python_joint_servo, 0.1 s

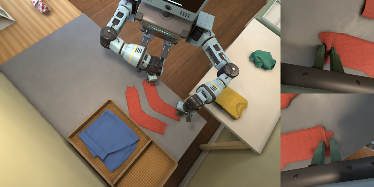R joints 129 7 -96 97 -89 82 -34, 458 50 14, 4 4 -100, -83 -56 -6, 14. L joints 125 51 -92 86 88 -80 35, 613 324 15, 14 -5 -99, -3 -100 4, 14. Torso joints 292. Base. Camera 981 25 1041, -37 0 -93, -34 93 14
right.servo_j([2.249, 0.122, -1.671, 1.688, -1.545, 1.435, -0.601])
right.gripper.move(0.014)
left.servo_j([2.186, 0.882, -1.614, 1.508, 1.539, -1.398, 0.604])
left.gripper.move(0.014)
torso.move(0.292)
base.move(0.000, 0.000, 0.000)

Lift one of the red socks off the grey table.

right.servo_j([2.241, 0.113, -1.675, 1.668, -1.548, 1.433, -0.613])
right.gripper.move(0.011)
left.servo_j([2.193, 0.876, -1.632, 1.509, 1.544, -1.387, 0.611])
left.gripper.move(0.010)
torso.move(0.294)
